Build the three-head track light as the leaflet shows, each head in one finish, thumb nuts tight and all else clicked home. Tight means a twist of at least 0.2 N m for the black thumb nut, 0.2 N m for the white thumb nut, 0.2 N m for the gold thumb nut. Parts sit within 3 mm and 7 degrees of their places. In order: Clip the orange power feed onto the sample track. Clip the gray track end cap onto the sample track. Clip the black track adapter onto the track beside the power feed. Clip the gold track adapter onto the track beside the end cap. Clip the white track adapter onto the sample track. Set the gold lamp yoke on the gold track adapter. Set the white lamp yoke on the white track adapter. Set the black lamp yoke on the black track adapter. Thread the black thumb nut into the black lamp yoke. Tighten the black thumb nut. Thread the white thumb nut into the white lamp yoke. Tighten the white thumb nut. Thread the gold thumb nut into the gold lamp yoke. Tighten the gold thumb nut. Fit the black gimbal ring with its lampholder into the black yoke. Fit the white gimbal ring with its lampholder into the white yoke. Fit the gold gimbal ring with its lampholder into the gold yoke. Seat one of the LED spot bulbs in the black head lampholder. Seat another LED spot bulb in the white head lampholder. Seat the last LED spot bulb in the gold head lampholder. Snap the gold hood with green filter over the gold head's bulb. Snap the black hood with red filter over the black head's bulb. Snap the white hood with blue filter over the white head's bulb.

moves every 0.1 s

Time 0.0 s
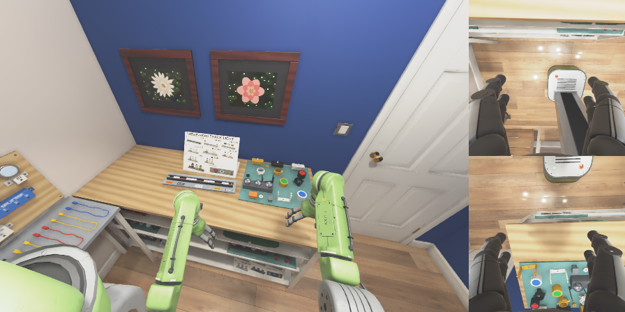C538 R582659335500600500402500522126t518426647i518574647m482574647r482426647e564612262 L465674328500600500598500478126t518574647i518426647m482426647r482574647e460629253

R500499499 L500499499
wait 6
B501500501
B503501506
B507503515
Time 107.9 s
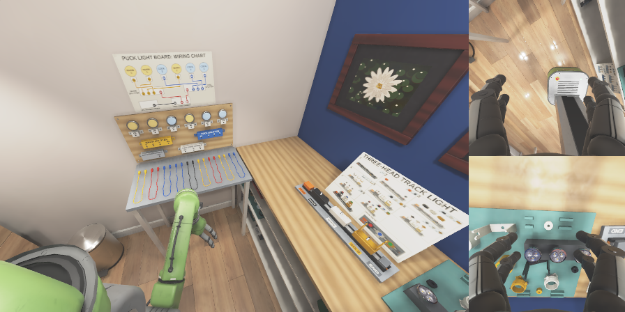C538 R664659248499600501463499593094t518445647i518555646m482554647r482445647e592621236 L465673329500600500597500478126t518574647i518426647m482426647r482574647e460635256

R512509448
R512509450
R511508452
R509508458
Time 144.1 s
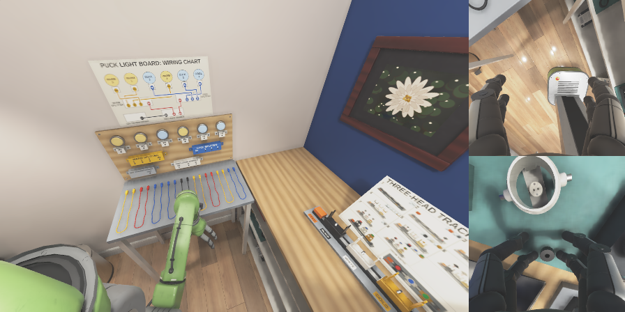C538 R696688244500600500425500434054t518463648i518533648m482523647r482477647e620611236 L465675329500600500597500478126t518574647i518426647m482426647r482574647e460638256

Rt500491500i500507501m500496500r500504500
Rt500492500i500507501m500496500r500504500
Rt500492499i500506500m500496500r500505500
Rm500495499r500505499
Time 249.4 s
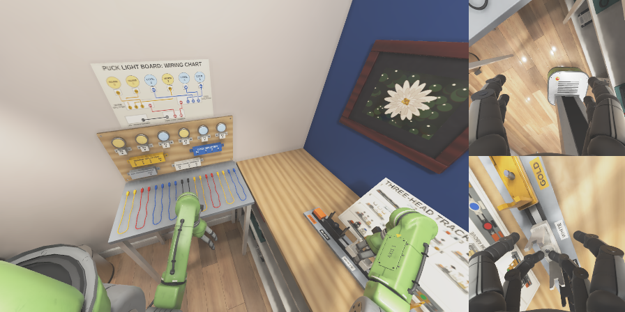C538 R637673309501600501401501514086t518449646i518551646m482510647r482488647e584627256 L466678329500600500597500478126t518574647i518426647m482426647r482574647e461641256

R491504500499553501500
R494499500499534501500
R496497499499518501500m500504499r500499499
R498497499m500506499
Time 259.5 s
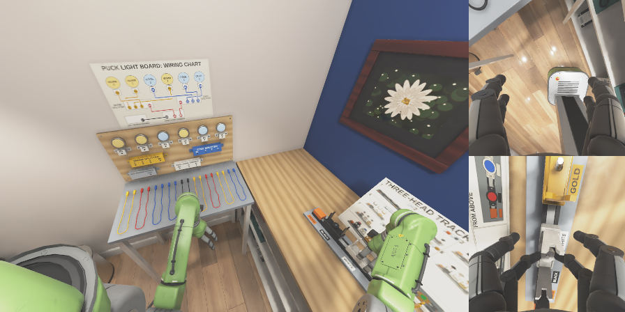C538 R639676309500600500412500453086t518449646i518551646m482519646r482483645e584623256 L465678329500600500597500478126t518574647i518426647m482426647r482574647e460641256

R497499499501513500500
R495499498501527499500
R494498498500533500500
R494498499500534500500
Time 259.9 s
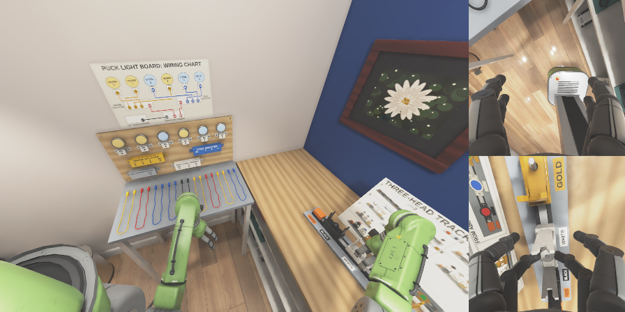C538 R638676309501600500402501481086t518449646i518551646m482519646r482482646e583625255 L465678329500600500597500478126t518574647i518426647m482426647r482574647e460641256

R494499499500534500500
R494499498500534500500
R494499498500534500500
R495499500500531500500
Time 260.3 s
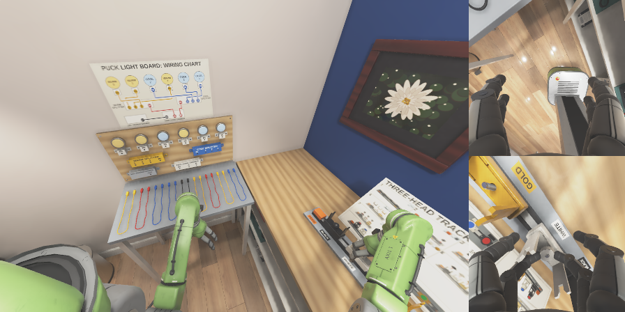C538 R635676309501600500405501530086t518449646i518551646m482518646r482482646e582628255 L465678328500600500597500478126t518574647i518426647m482426647r482574647e460641255

R497499500500520500500
hold
hold
hold
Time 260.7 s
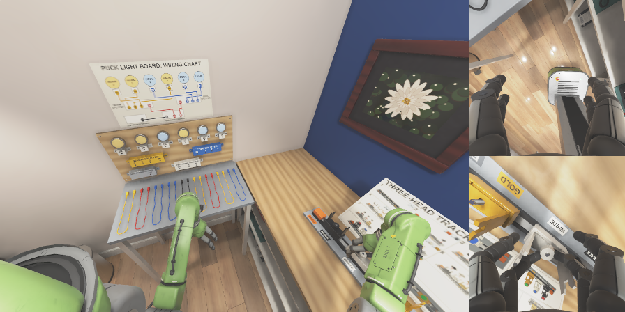C538 R635675309501600500411501546086t518449646i518551646m482518646r482482645e582628255 L465678328500600500597500478126t518574647i518426647m482426647r482574647e460640255

Rm500504499r500495499
Rm500511499r500489499
Re501494501
Rm500509500r500491500
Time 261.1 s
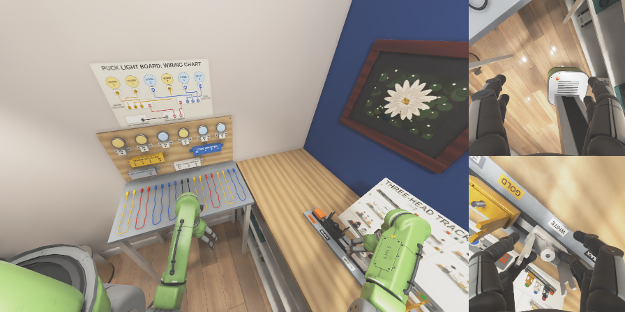C538 R635675309501600500411501546086t518449646i518551646m482527645r482473645e582628255 L465678329500600500597500478126t518574647i518426647m482426647r482574647e460641256

Rm500501501r500499501
R499500500m500497501r500503501
Rm500496501r500504501
Rm500497501r500503501
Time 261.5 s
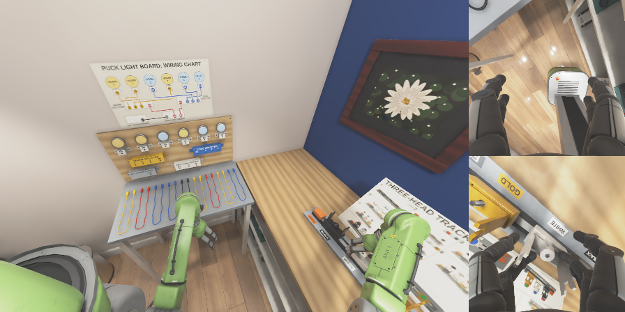C538 R635676309501600500411501546086t518449646i518551646m482526646r482475646e582628255 L465678328500600500597500478126t518574647i518426647m482426647r482574647e460641256

hold
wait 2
R499490499t500508500i500494500m500501500r500499500
R499479499t500514500i500489500
R500468499t500513500i500488500
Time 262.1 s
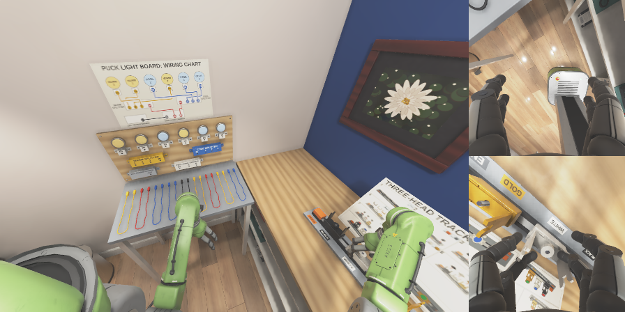C538 R635672309501600500411501546073t518457646i518545646m482526646r482475646e582626255 L465678329500600500597500478126t518574647i518426647m482426647r482574647e460641256

R501463498t500512500i500488500
R504463495t500512500i500488500
R509468490t500507500i500488500
R519478480t500505500i500495500
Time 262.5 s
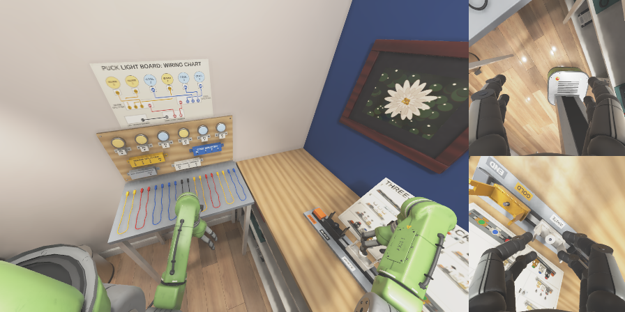C538 R637657307501600500411501546044t518471646i518531647m482526646r482475646e584618256 L466678329500600500597500478126t518574647i518426647m482426647r482574647e460641256

R528487471500501501500t500503500i500495500
R533492465t500504499i500495499m500494499r500505499
R536493462500501500500t500501500i500498500m500500501r500499500
R536494460i500499500m500501500
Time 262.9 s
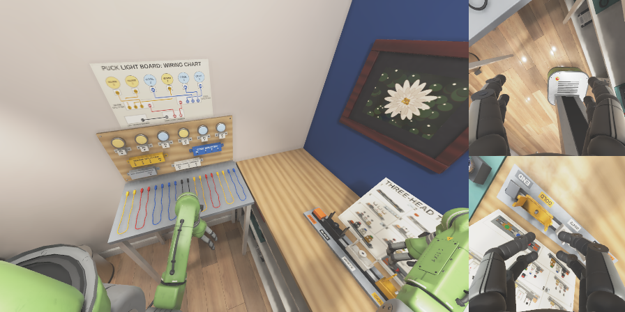C538 R650653294500600500412500547035t518475646i518526646m482523646r482477646e590614252 L465678329500600500597500478126t518574647i518426647m482426647r482574647e460641256

R536494460499501499500
R537495461
R538494463
R538495464500501500500
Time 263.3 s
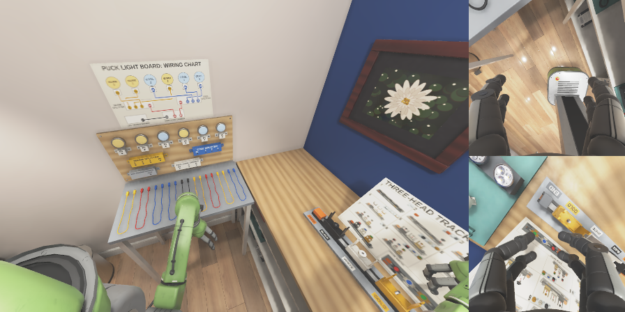C538 R666651278500600500412500548036t518474646i518526646m482526646r482474646e599610248 L465678329500600500597500478126t518574647i518426647m482426647r482574647e460641256

R539496464
R541500465500501499500
R541505467
R540511469500501498500
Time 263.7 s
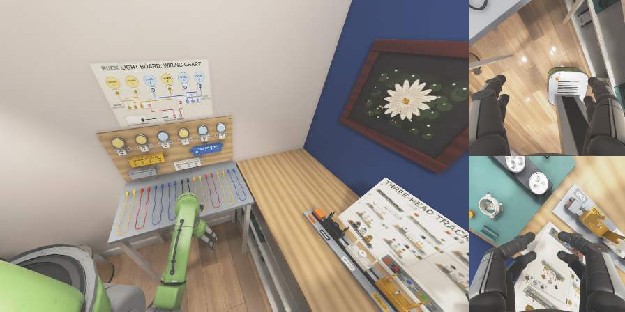C538 R683652263499600500413499549036t518474646i518526646m482526646r482474646e611606244 L465678329500600500597500478126t518574647i518426647m482426647r482574647e460641256

R539515470
R534521474500501499500
R529525479
R521528485500501498500
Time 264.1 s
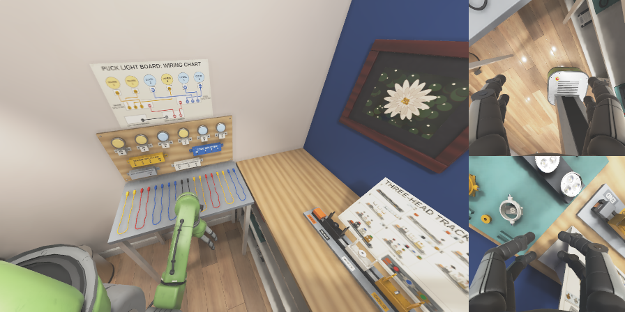C538 R698660252498600500413499550036t518474646i518526646m482526646r482474646e623604240 L465678329500600500597500478126t518574647i518426647m482426647r482574647e460641256

R513527490
R507524494
R504518496
R502510498
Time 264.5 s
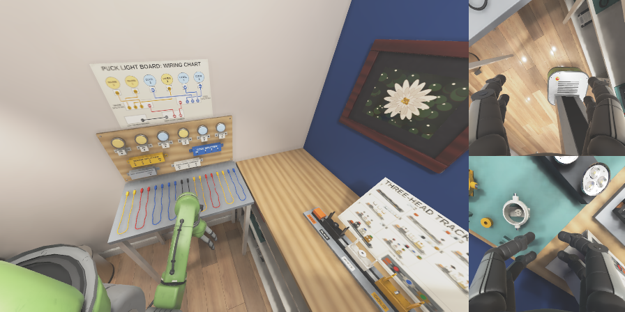C538 R703671249499600500414500550036t518474646i518526646m482526646r482474646e627605239 L465678329500600500597500478126t518574647i518426647m482426647r482574647e460641256

hold
hold
hold
hold
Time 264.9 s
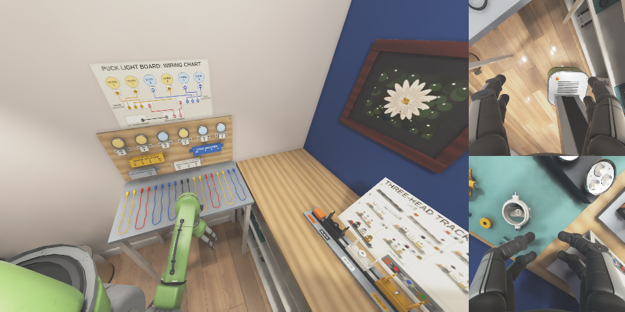C538 R703672249500600500414500550036t518474646i518526646m482526646r482474646e627606238 L465678329500600500597500478126t518574647i518426647m482426647r482574647e460641256

hold
hold
R498498500
hold
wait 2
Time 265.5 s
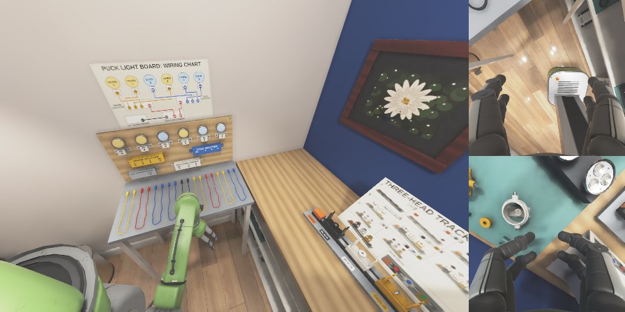C538 R703671249500600500414500550036t518474646i518526646m482526646r482474646e626606239 L465678329500600500597500478126t518574647i518426647m482426647r482574647e460641256

B498497500
B493488500
B485476500
B477464500
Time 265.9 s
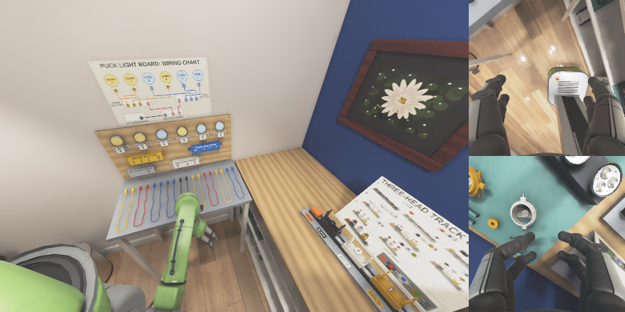C538 R704670248501600499414501550036t518474646i518526646m482526646r482474646e627605237 L466679327500600500597500478126t518574647i518426647m482426647r482574647e461640255

R504503494 B471456500
B469452500
B470452500
B473457501
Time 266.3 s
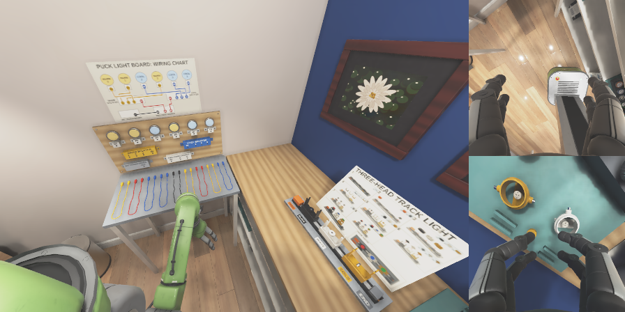C537 R703672250500600500414500550036t518474646i518526646m482526646r482474646e623606242 L465678329499600501597501478126t518574647i518426647m482426647r482574647e456641259

B479467501
B487479500
hold
hold
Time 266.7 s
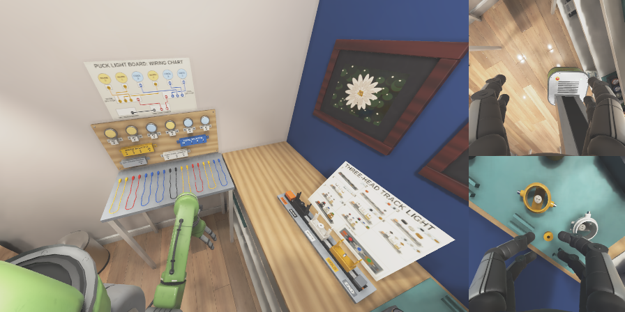C537 R702672250500600500414500550036t518474646i518526646m482526646r482474646e624606240 L464678330499600501597501478126t518574647i518426647m482426647r482574647e458641258

R496498502
hold
hold
hold
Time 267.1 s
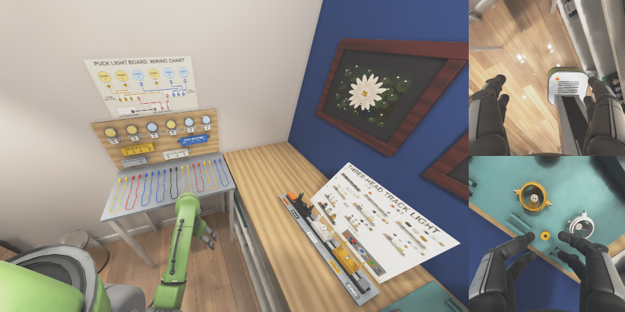C538 R703671249500600500414500550036t518474646i518526646m482526646r482474646e627606238 L466678328500600500597500478126t518574647i518426647m482426647r482574647e460641255

hold
hold
hold
hold
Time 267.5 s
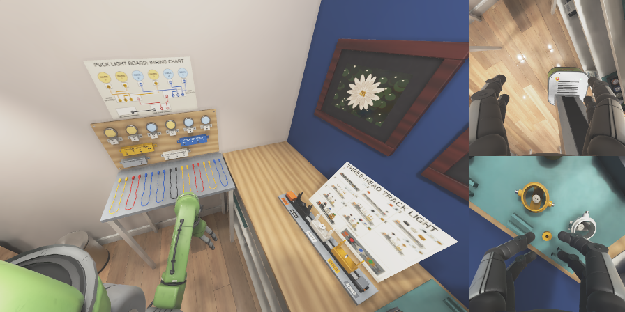C538 R703671249500600500414500550036t518474646i518526646m482526646r482474646e626606239 L465678329500600500597500478126t518574647i518426647m482426647r482574647e460641256

R498499499
R499506498
R499512497
R498514498
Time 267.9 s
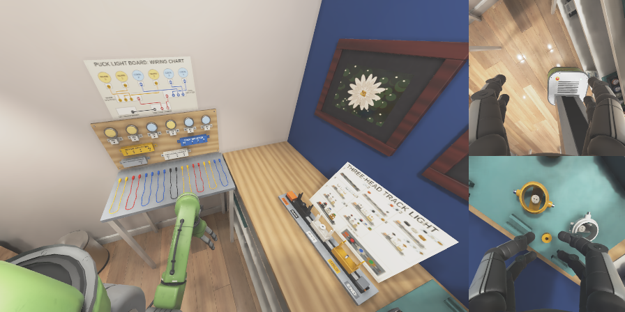C538 R703675249500600500414500550036t518474646i518526646m482526646r482474646e627606238 L465678329500600500597500478126t518574647i518426647m482426647r482574647e460641256

R497512499
hold
R498501499
hold
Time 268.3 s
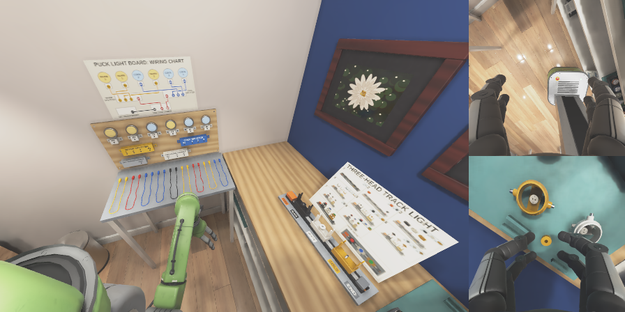C538 R703678249500600500414500550036t518474646i518526646m482526646r482474646e626608238 L465678329500600500597500478126t518574647i518426647m482426647r482574647e460641256

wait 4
R499499499
hold
hold
hold
R499504499500501500500
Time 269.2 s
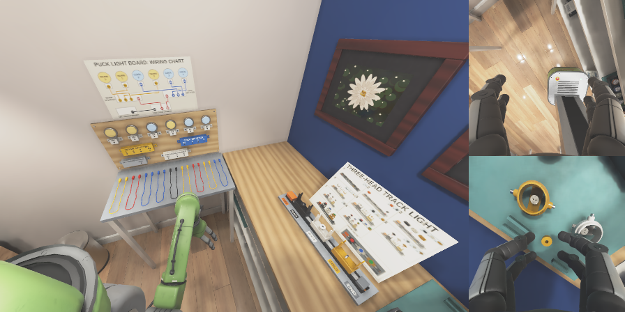C538 R703678248500600500414500550036t518474646i518526646m482526646r482474646e626608238 L465678329500600500597500478126t518574647i518426647m482426647r482574647e460641256

R499510499
R499515499
R500517499
R499520499
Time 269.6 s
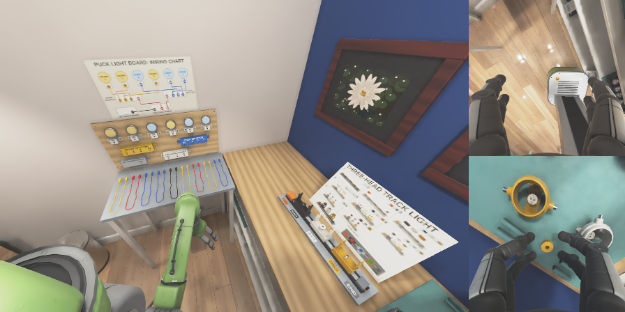C538 R703685248500600500414500551036t518474646i518526646m482526646r482474646e628608238 L465678329500600500597500478126t518574647i518426647m482426647r482574647e460641256

R499521499
R499516499
R499508499
R499503499
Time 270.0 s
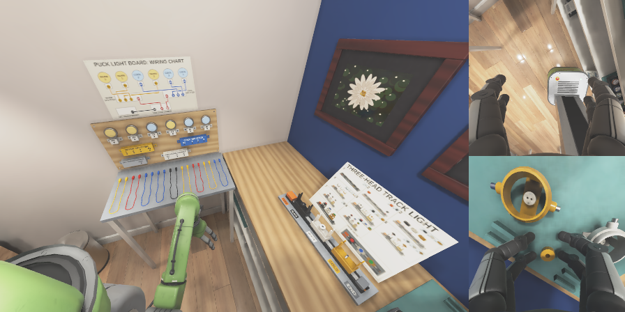C538 R703691248500600500414500551036t518474646i518526646m482526646r482474646e629607238 L465678329500600500597500478126t518574647i518426647m482426647r482574647e459641256

hold
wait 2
Rt500502500i500499500m500497501r500503501
hold
Rt500501500
